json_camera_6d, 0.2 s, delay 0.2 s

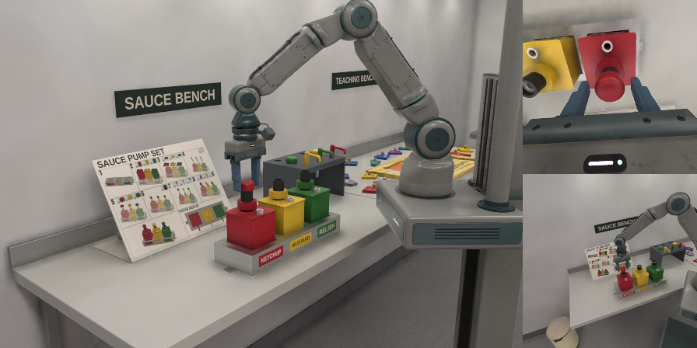R -39 26 1316, 2 97 25, -66 20 -72, 60. Base. Camera 564, -1 -97 -25
{"arm": {"position": [-0.039, 0.026, 1.316], "rotation": [0.749, 0.153, -0.644, -0.662, 0.195, -0.724], "gripper": 0.060}, "base": [0.000, 0.000, 0.000]}

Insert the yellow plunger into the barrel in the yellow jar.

{"arm": {"position": [-0.039, 0.014, 1.313], "rotation": [0.749, 0.153, -0.644, -0.662, 0.192, -0.724], "gripper": 0.060}, "base": [0.000, 0.000, 0.000]}
